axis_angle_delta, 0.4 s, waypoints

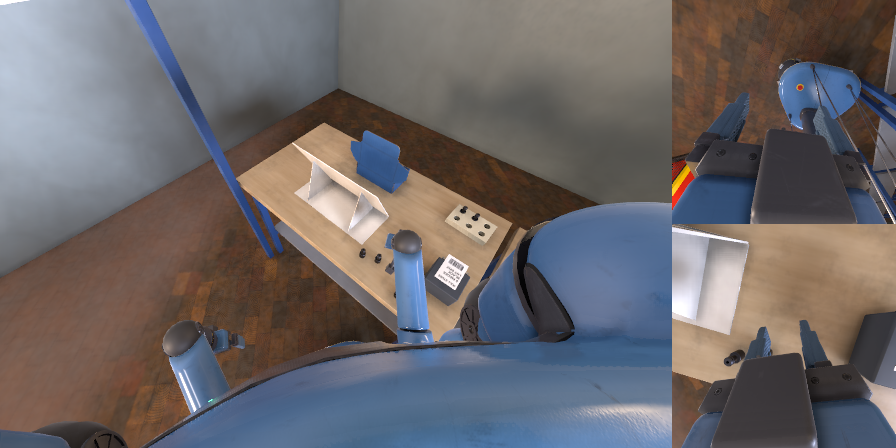R 423 -358 94, 40 -28 -88, -57 -82 0, 44. L 269 282 49, 0 0 -100, 0 -100 0, 94. Base. Head -17 56. Camera 98 -21 839, 53 -16 -83, -29 -96 0

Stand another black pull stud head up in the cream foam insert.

right position: -0.3 6.9 -0.4; rotation: 0.73 -0.14 0.67 0.8
left position: 0.0 0.0 0.0
base: 0.0 0.0 0.0
head: 0.1 0.0
